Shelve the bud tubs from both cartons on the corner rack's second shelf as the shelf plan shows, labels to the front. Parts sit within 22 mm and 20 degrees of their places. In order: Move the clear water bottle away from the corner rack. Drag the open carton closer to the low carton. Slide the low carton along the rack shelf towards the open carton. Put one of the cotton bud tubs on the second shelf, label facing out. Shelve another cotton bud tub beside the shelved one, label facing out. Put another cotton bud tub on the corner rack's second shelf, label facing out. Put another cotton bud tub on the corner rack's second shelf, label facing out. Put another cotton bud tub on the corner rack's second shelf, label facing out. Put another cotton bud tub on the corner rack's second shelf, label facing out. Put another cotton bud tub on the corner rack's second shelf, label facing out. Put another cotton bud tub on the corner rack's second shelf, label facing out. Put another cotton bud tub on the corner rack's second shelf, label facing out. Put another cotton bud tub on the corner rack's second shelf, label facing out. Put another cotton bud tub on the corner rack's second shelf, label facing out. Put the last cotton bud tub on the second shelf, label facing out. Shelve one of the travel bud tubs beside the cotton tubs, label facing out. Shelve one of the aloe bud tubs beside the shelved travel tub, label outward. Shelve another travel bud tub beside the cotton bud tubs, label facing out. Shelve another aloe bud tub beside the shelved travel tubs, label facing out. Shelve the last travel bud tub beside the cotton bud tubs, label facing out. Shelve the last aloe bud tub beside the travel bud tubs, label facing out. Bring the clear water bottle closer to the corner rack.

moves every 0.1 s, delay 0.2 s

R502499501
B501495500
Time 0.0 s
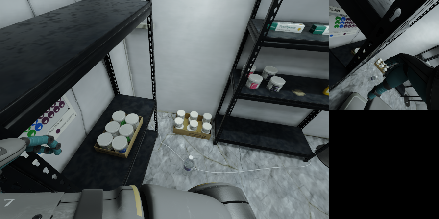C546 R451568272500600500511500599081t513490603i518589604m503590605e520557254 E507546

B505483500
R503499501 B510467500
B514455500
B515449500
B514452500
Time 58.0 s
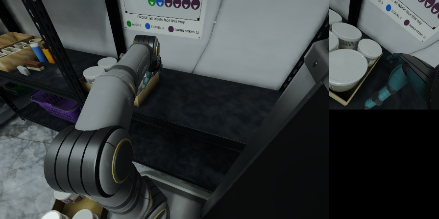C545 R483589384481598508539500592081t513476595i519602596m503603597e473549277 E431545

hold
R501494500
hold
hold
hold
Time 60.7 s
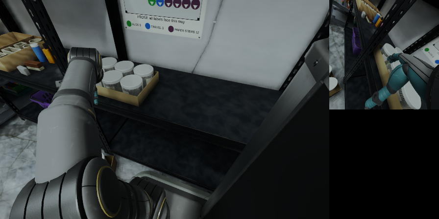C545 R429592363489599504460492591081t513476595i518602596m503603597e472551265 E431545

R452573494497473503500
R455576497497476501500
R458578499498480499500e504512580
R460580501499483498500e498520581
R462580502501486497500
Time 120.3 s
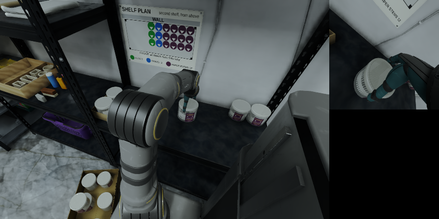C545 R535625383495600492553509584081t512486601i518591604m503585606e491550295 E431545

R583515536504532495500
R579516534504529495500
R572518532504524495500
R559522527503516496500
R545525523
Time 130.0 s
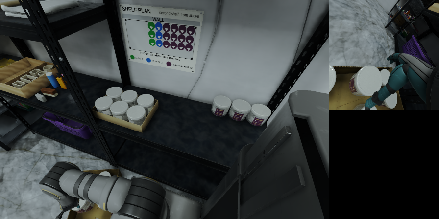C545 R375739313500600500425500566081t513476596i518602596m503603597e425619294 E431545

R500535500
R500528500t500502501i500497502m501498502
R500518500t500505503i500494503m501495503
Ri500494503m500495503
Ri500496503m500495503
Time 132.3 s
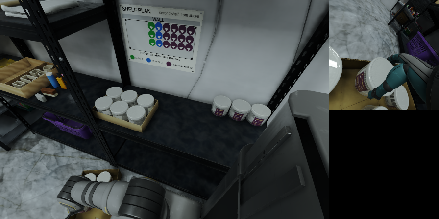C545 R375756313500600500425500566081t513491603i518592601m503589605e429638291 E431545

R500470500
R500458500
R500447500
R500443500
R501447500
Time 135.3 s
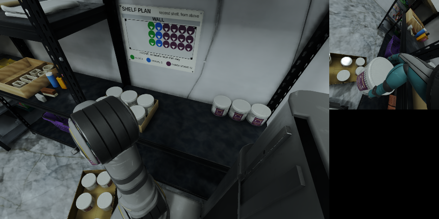C545 R424648340511599487423517562081t513492603i518594601m504591605e480548286 E431545

R570450525
R573457527499502499500
R576463529499503499500m501486501
R578471532499504500500
R580477534500505500500
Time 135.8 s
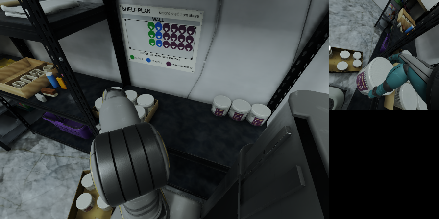C545 R450627348512598486424518562081t512492603i518593601m504591605e491547273 E431545

R580485536500506501500
R580492538501507501500
R580498540501508501500
R580503541502509501500
R578507543502511501500
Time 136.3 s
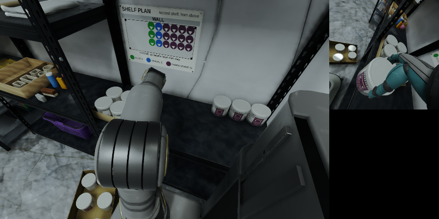C545 R481618361509598485428517567081t512492603i518593601m504591605e491547278 E431545

R577510544503512502500
R575513546504513502500
R574516547505514502500
R572518549505516501500
R570519551506518501500
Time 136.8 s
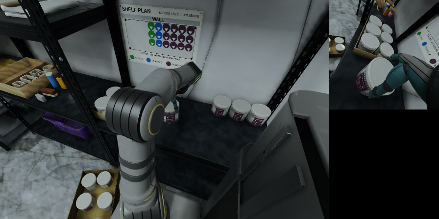C545 R512621377504599486438513577081t512492603i518593601m504591605e490551300 E431545

R568518553508520501500t499507501
R566518554509522501500
R561519551508520500500
R555522545507517499500
R546525536505511499500
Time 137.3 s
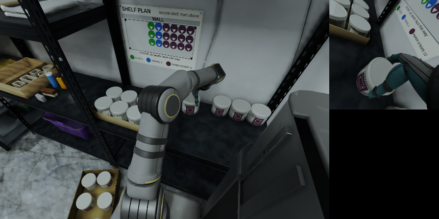C545 R537627395500600492455507589081t512492603i518593601m504591605e501566321 E431545

R537526527
R525523518
R515519511
R508512506
R503506503
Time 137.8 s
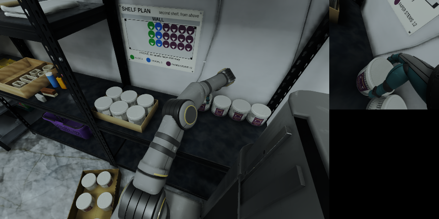C545 R559637410500600499472501596081t512492603i518593601m504591605e515586330 E431545

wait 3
Rt499504501i499497501m500493501
Rt501500500i500500501m500500501
Rt500499500i500501499m500501499
Rt500499500i500501499m500502499
Rt500499500i500502498m500502498
R500499500t500499500i500503498m500503498
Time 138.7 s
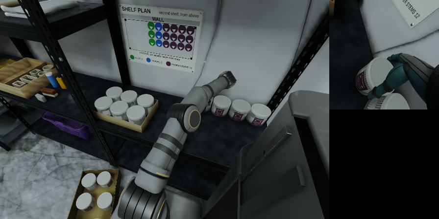C545 R561641412500600500473500596081t513489603i518595600m503592605e518590330 E431545

Rt500492496i500510493m500507495
R500498500t501488493i500510494
R499490500t499491494i500507496m500504497
R498480499t500497498i500502499
R493471497t500500499i500501499m500502498
R487467494t500499499m500503498
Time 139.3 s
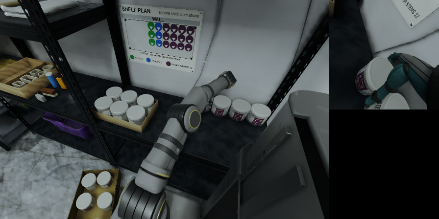C545 R561640412500600500472500596081t513478597i518605593m503600600e518590330 E431545

R482469492i500500501m500503498
R481474491i500498502
R485483493i500496503
R491490495
hold
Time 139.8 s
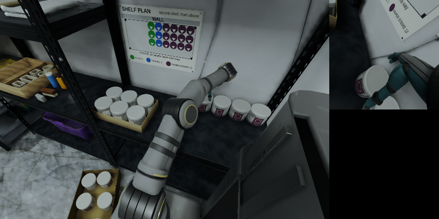C545 R557630410500600500473500596081t513477596i518606593m503602597e513581328 E431545

hold
hold
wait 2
R482493495495503503500
R464486488490506505500
R443478481485509508500
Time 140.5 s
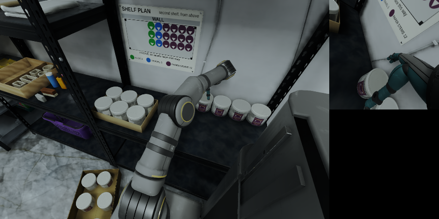C545 R555627409500600500473500596081t513476596i518603596m503603597e511578327 E431545

R431475476483511509500
R424475473483511508500
R421477471483510507500e452467476
R420481469485509506500
R419485468486508505500
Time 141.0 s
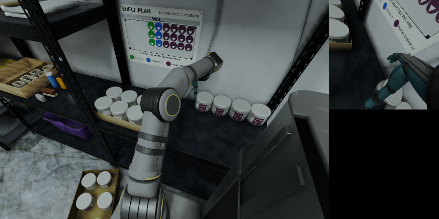C545 R534620402490598484483515597081t513476596i518602596m503603597e498568323 E431545

R418489467488507503500
R418492466490506502500
R418497465492504500500
R419501464493503499500
R419506463494502498500
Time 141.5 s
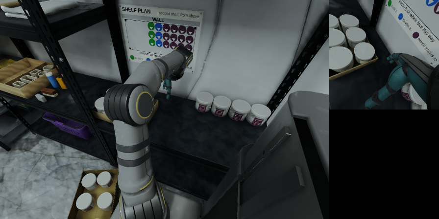C545 R502614390481593468492531595081t513476596i518602596m503603597e482556309 E431545

R420510462495502497500
R421515461496501496500
R422520460497501495500
R424526459499500494500
R427532458500500494500
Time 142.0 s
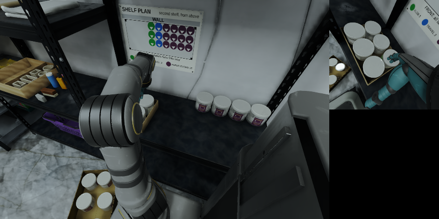C545 R471616375482591462497538592081t513476596i518602596m503603597e480549292 E431545

R430537457501500493500
R434543456501501493500
R438548455502501492500
R443553455503502492500
R449557455504502492500
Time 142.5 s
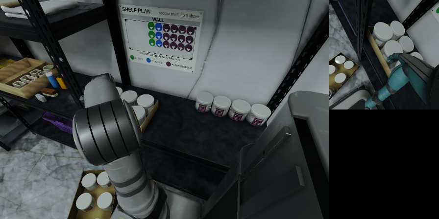C545 R442629359491592461501539592081t513476596i518602596m503603597e480548286 E431545

R454561455504503493500
R459565455505504493500
R464568455505505493500
R470570455506506494500
R474572455506507494500
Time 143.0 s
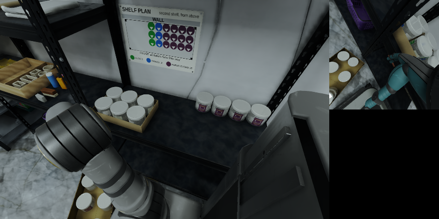C545 R422651342500594466508534594081t513476596i518602596m503603597e464552286 E431545

R479573454506508495500
R483574454506509496500
R487575453507510497500
R491575453508510497500
R494574452508511498500
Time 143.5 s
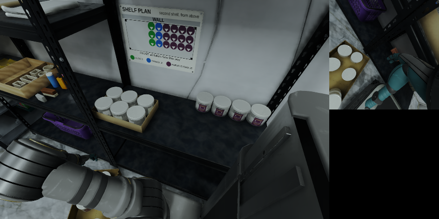C545 R411680325506596473519526595081t513476596i518602596m503603597e441566278 E431545

R497573450508512499500
R500572448509513500500
R502571446510513501500
R503569443511513502500
R504565442511513503500
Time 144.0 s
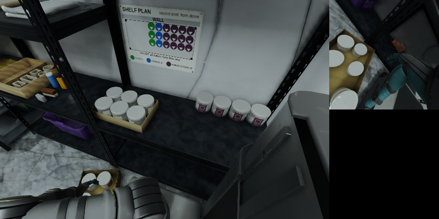C545 R408709306506598483534514593081t513476596i518602596m503603597e428591261 E431545

R505557446511512503500
R505546454509510503500
R504530469506507502500
hold
hold
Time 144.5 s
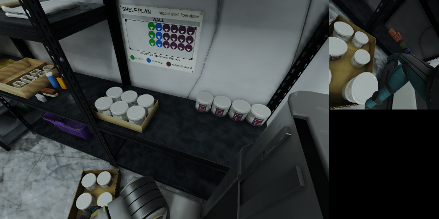C545 R409734285501600497549502587081t513476596i518602596m503603597e431618245 E431545

hold
hold
hold
R499514501
R499528501
R500539501
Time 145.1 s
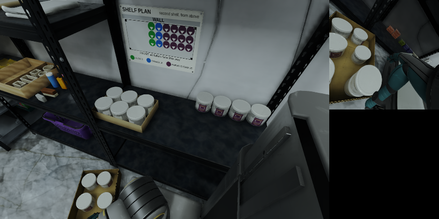C545 R410738281500600500552500585081t513476596i518602596m503603597e433622243 E431545

R500540500
R500535500
R500527500t500502501i500498501m500497502
R500518500t500504503i500496503m500495504e502517511
Re500508507
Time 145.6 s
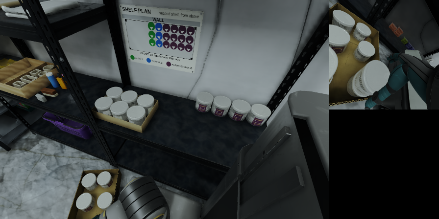C545 R409751281501600500552500585081t513476596i518602596m503603597e434635247 E431545

R500504500t500503502i500496503m500495503
Rt500502501i500495503m500494503
Rt500503501i500495503m500494503
Rt500503501i500495503m500495503
Rt500503501i500501499m500495502
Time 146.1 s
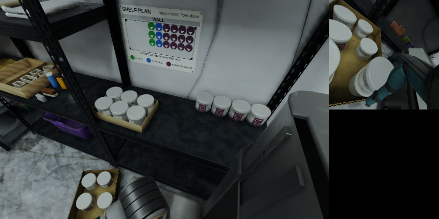C545 R409755281500600500552500585081t512481599i518597600m503596602e435639250 E431545

Rt500502502i500502499m500495502
Rt500503502m500495501
Rt500503502m500495500
Rt500505501i500498501m500499500
Rt501510503i499494503m500497501
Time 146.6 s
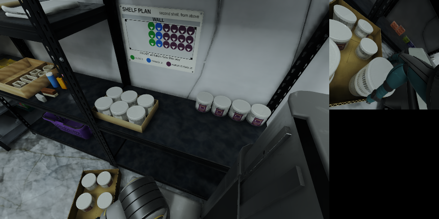C545 R409755281500600500552500585081t512484601i518597600m503589605e435639250 E431545

Rt501516504i499490503m500495501
Rt500515503i499490503m500492501
R500497501t500515503m500491501
R500492501i500493502
R500482500t500513503
R500471500
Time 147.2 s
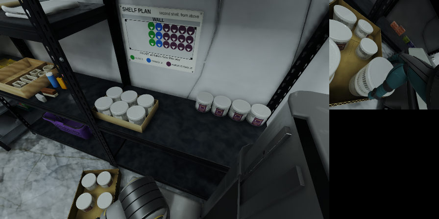C545 R409755281500600500552500585081t513490602i518592602m503589605e435639250 E431545

R500459500
R500449500
R500445500
R500449500
R501461500
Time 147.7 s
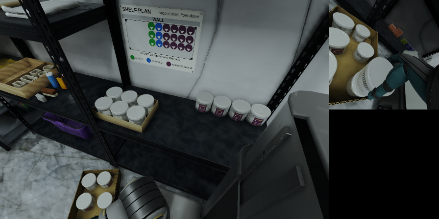C545 R409746281500600500552500585081t513489602i518591602m503588605e432627245 E431545

R501477500t498513502
hold
R500496501
Rt498510502m501489501
hold
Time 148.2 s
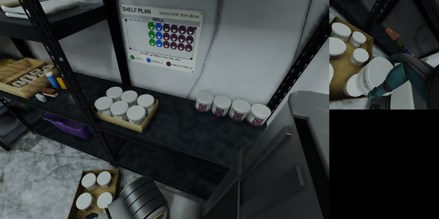C545 R409730281500600500552500585081t513491603i518592601m503590605e432614242 E431545

R501497502500501500500
R505483512500508499500
R510466525500516498500e491469518
R515448538500524497500e489454528
R520436546500528496500
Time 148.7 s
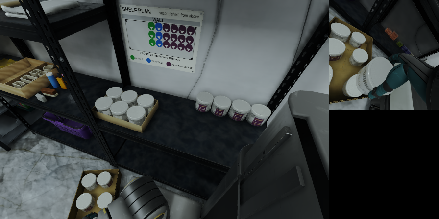C545 R410728281500600500554500584081t512490603i518593601m503590605e432613242 E431545

R524430549499530495500
R526428550498530495500
R529427549497530496500
R531427548496528497500
R533427548495527497500
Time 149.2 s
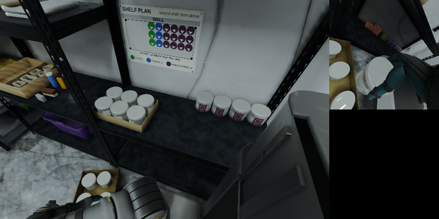C545 R417705298505600498580497560081t512490603i518593601m503590605e430592255 E431545

R535429547495525498500t499510502i499491503m501488501
R538430547495524499500
R542431546495522500500
R545433545495520500500
R548435545495519501500
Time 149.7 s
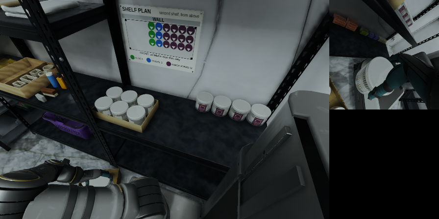C545 R430676316505599490596498528081t512490603i518592601m503590605e437572269 E431545

R551438544495517502500
R555441544496515502500
R560445544496513503500
R563449544497511503500
R567453543498508503500
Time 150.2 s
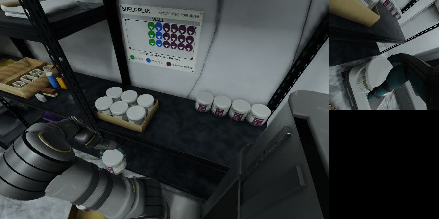C545 R449651333499598483600501503081t512490603i518592602m503589605e451559280 E431545

R570458541499506503500
R574464540500503504500
R577469539501501504500
R581476537502499504500
R583481535503497503500
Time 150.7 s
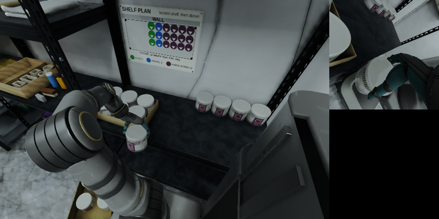C545 R475632350492598480599507491081t512490603i518592602m503589605e463553287 E431545

R585487532504495503500
R586492529504493502500
R588497526505491502500
R589502524505490501500
R589505520506489501500
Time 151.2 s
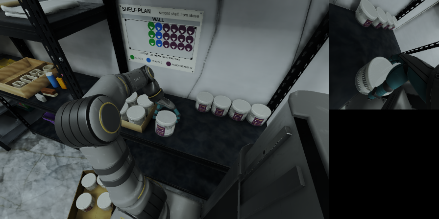C545 R508625363486598483599513495081t512490603i518592602m503589605e469553296 E431545

R589508517506488500500
R590510512507487500500
R590512509507486499500
R590513504507486498500
R590513499507486498500t500510502i499491503m501488501
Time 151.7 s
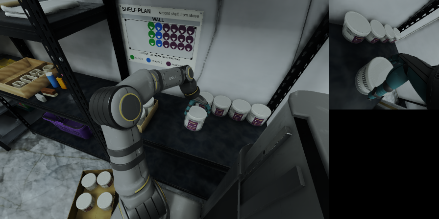C545 R543627370486598487598515510081t512490603i518592602m503589605e478556309 E431545

R590511493507486497500
R589509488507486496500
R588505482507487494500
R586502477507488493500
R582503478506490493500
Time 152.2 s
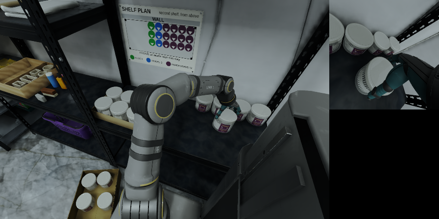C545 R579631368490599493595511529081t513490603i518592602m503589605e498561316 E431545

R575507484505492494500
R561515496504495495500
R546521507
R529523512
R517522511
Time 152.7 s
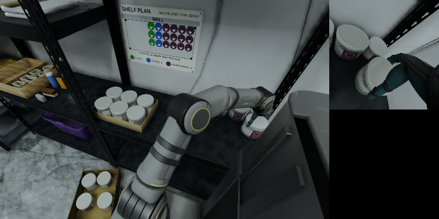C545 R611633361499600498591502542081t513490603i518592602m503589605e519569314 E431545

R508515507501500500500
hold
hold
hold
hold
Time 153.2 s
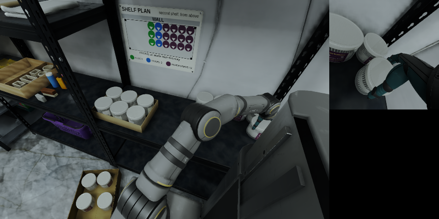C545 R619641363500600500591500542081t513490603i518592602m503589605e527578316 E431545

Rt499505501i499495502m501494501
R499499501t501500500i500500501m500499500
Rt500499500i500501500m500501500
Rt500498500i500500499m500501499
Rt500499500i500500499m500502499
Rt500499500i500502498m500503498
Rt500494496i500510493m500509494
R500498500t500490493i500510493m500510493
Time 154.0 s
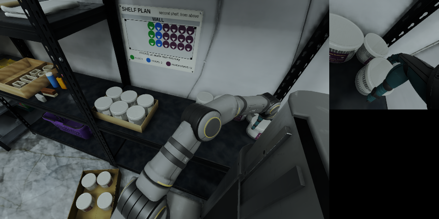C545 R619641364500600500591500542081t513485602i518595600m503592604e527578316 E431545

R500490500t499493495i499507496m500506496
R499479499t500499499i499501500m501500500
R494471496t500500499i500501500m501500500
R488468493t500498499m500502499
R484470490i500499500m500503498
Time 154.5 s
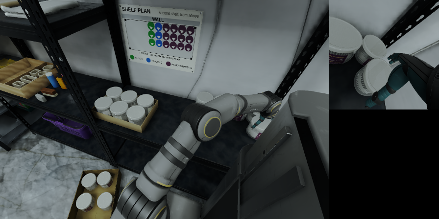C545 R619637364500600500591500542081t512478597i518604595m503600599e527578316 E431545

R483474489i500498501
R487482491
R492490495i500499501
hold
hold
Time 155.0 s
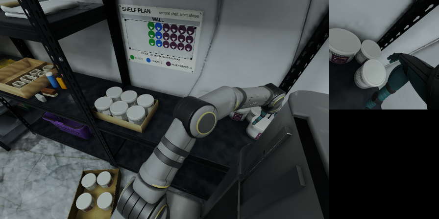C545 R614627360500600500591500542081t512476596i518603595m504603597e521570313 E431545

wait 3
R499499500
hold
hold
R480501502497503502500
R459504503494506504500
R435506506491509506500
R422508506489511507500
R414509506488512507500
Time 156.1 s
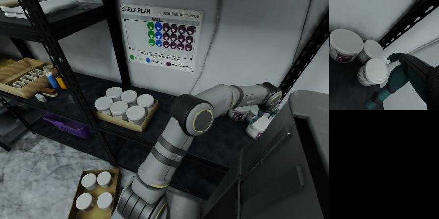C545 R611627360499600499591501541081t512476596i518603596m504603597e517567314 E431545

R411509506488512506500
R410509505489512505500
R410509504490511504500
R410509503491510502500
R410510501492510501500
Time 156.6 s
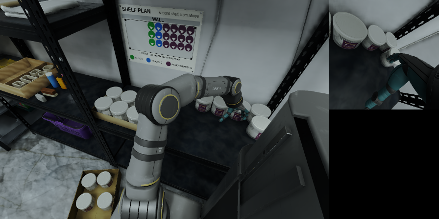C545 R577631363488598485596515525081t512476596i518603596m504603597e496561316 E431545

R410510499493509500500
R409511497493509500500
R409512495494508499500
R410513493494507498500
R410514489495506497500
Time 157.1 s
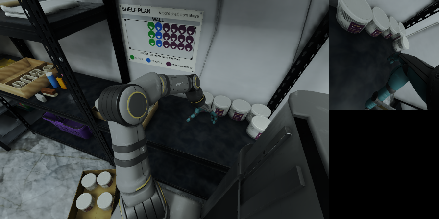C545 R542635364484596477598519511081t512476596i518603596m504603597e479557311 E431545

R411515487496505497500
R411516484496504497500
R412517481497503496500
R413518478498502496500
R414519475498501495500
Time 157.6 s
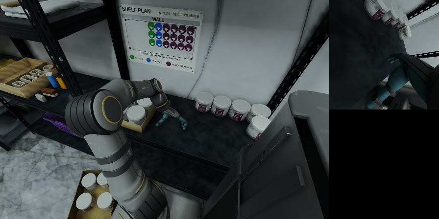C545 R507641360486595473599515502081t512476596i518603596m504603597e466557303 E431545

R416521472499499495500
R417522470500498495500e474508483
R418523467501497496500
R419523465501496496500
R421524462502494496500
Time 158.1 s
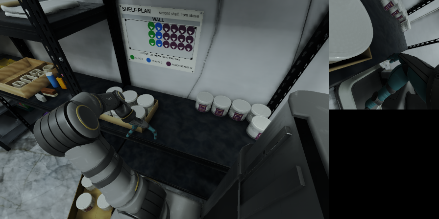C545 R473648351492595471600508501081t512476596i518603596m504603597e455559296 E431545

R423525460502493496500
R424526457503491496500
R425527455504490497500
R427527453505488498500
R429528451505487498500
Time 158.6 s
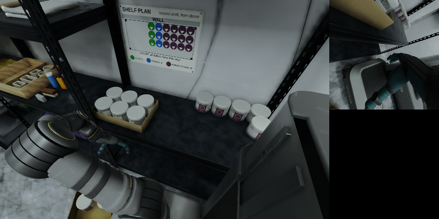C545 R445657339500596473600502508081t512476596i518603596m504603597e444565288 E431545

R431528449506485499500
R432529447506484500500
R434530445506482501500
R436530444507480503500
R438531442507478504500
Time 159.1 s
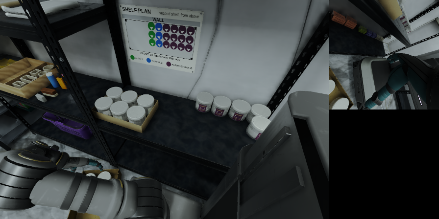C545 R414669319508598482596497527081t512476596i518603596m504603597e433576277 E431545

R440531440507476505500
R441531438506474507500
R444530439506473508500
R451527444505474508500
R460523453504478508500
